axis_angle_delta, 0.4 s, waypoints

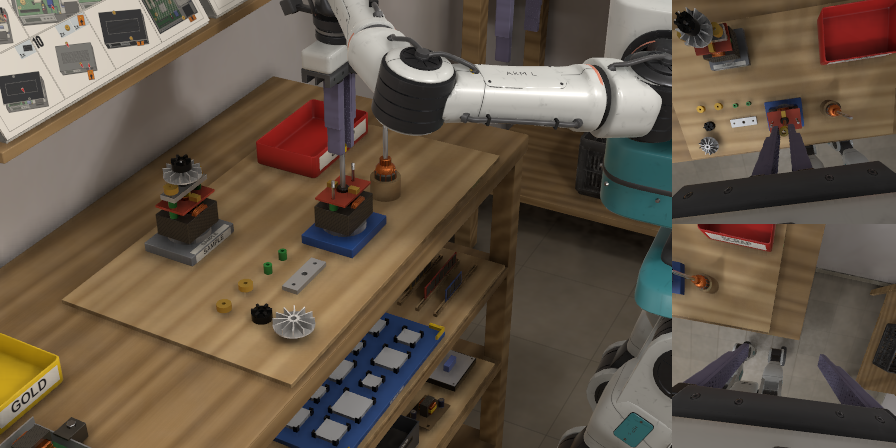R 355 -153 205, 0 0 -100, 0 -100 0, 128. L 487 234 170, 0 0 -100, -4 -100 0, 16. Base. Camera -198 1517 955, 40 -74 -54, -89 -46 -3

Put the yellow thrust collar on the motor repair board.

right position: 0.0 0.0 0.0
left position: 3.7 3.9 1.6; rotation: -1.00 0.05 -0.04 0.5; gripper: 0.9
base: 0.0 0.0 0.0
